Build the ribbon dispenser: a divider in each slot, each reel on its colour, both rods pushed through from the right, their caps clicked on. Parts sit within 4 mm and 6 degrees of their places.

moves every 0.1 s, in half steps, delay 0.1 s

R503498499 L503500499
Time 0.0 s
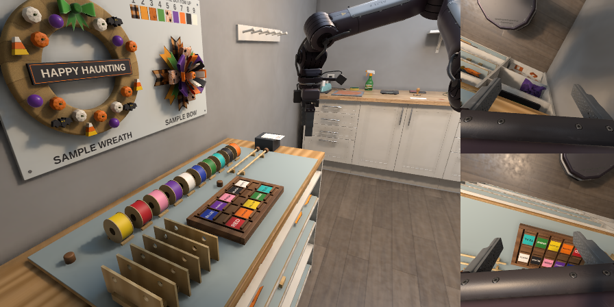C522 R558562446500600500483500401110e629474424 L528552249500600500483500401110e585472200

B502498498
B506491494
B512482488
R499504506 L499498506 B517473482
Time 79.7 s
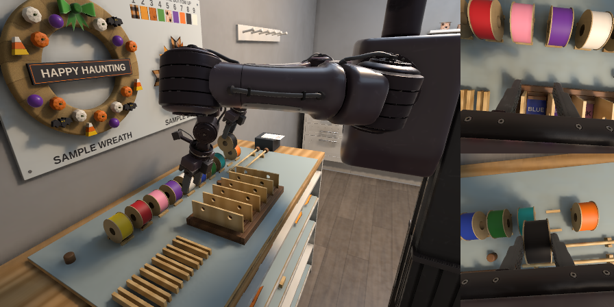C522 R494589519463591521551500586040e591521521 L463603434468593518550500587056e486513349

R517498391e468484488 L435502565502500505500e503514570
R514500392e460464482 L435502565504500506500e506516573
R513498394e453450474 L441502561e510516569
R515498395e448444465 L450500552503502503500e509514566
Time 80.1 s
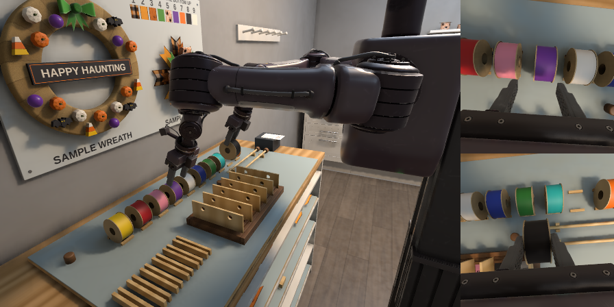C522 R496589495463590521550500586040e585517519 L448604449465592520550501587059e486515364

R515498395e444450459 L465500537
R516498397e441456451 L479500521503500503500
R514500403e445458448 L490498507
R512502415e451466449
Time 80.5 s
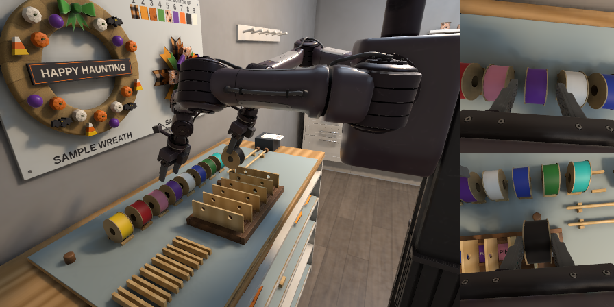C522 R499589473463591521550500586040e574505510 L441604456464591521550500586059e488517374

R510510445e467490467
R505518474e481508485
R503514493
hold
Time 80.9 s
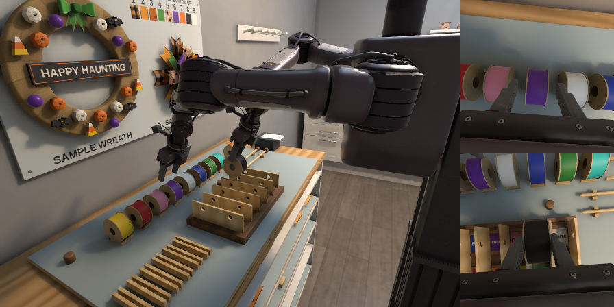C522 R500592462464591521550500586040e566501503 L441604456464591521550500586059e488517374

hold
hold
R503498499 L503498497
hold
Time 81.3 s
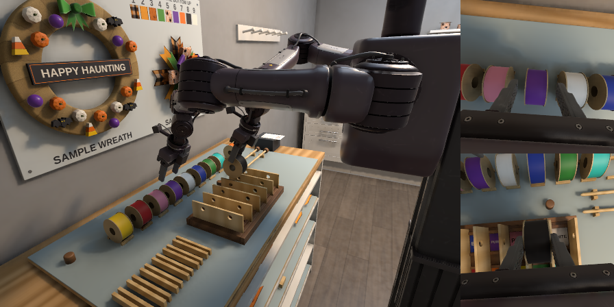C522 R501592463463591521550500586040e566502503 L441604456464591521550500586059e488517374

hold
hold
L503498497
L503498497
hold
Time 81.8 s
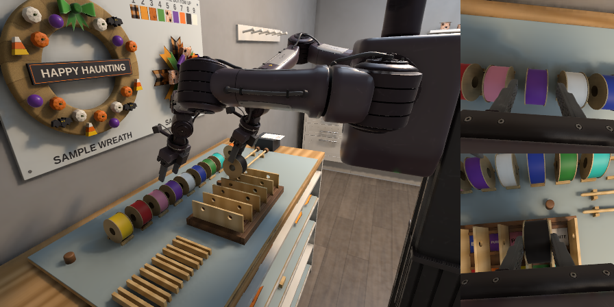C522 R500592463464591521550500586040e566502503 L441604456464591521550500586059e488517374

hold
R501514498 L503508499
R501532498 L503520499
R501554498500498500500 L503534497
R501564498 L503540497
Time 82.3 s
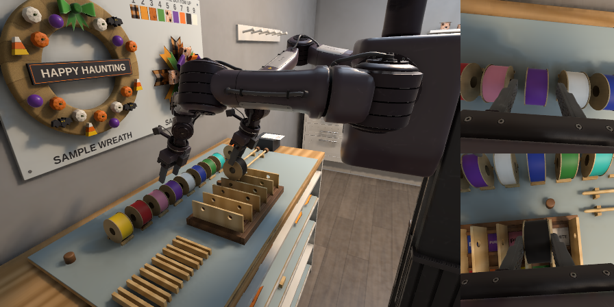C522 R500596463464591521550500586040e565504502 L441606456464591521550500586059e488518374

R503554499 L503532499
R503532499500500500510 L503518499500500500460
R504514500500500500508 L503506499500500500460
L505502498500500500460
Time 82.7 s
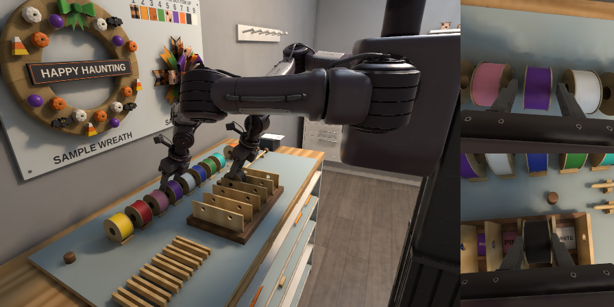C522 R500608463464591521550500587040e563510502 L441614456464591521550500586059e488522375

R503500499
L503498499
L500498500500500500460
L503498499500500500490
